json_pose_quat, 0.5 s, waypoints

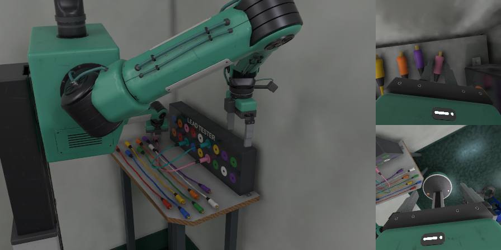R 489 -108 1220, 0 0 -100, 0 -100 0, 110. L 426 718 819, 3 42 -91, 100 -9 -1, 30. Base. Camera 21 -1059 1738, 28 86 -42, 95 -31 0
{"right": {"position": [0.489, -0.108, 1.220], "rotation": [0.001, 1.000, 0.000, -0.001], "gripper": 0.110}, "left": {"position": [0.426, 0.718, 0.819], "rotation": [0.148, -0.721, -0.659, -0.154], "gripper": 0.030}, "base": [0.000, 0.000, 0.000]}

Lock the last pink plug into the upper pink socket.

{"left": {"position": [0.425, 0.718, 0.815], "rotation": [0.147, -0.721, -0.659, -0.155]}}
